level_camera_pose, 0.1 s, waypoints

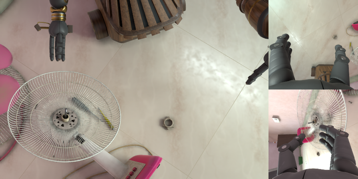R -282 1450 652, -1 35 -94, -27 90 34, 40, tips 0 -32 144, 23 25 146, 0 25 146, -23 25 146. L 500 1249 500, 3 98 -17, -94 -3 -35, 126, tips 0 76 145, 23 -74 147, 0 -74 147, -23 -74 147. Camera 1709, 2 94 33, 100 -2 0
R430862413499535406473590534040t500500500i500500500m500500500r500500500 L625812375503598483406497465126t500500500i500500500m500500500r500500500

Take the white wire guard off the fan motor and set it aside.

R431866419501534406478592533038t500503500i500502500m500502500r500502500 L625812375503598482406496465126
